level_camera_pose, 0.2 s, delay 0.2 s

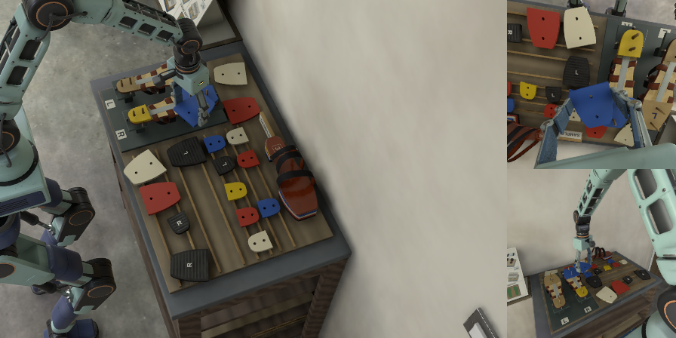R -103 1465 1115, 1 100 0, -71 0 70, 84. Base. Camera 1612, 4 84 54, 100 -5 0
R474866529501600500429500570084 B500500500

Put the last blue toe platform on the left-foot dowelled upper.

R467865557501600500449500586081
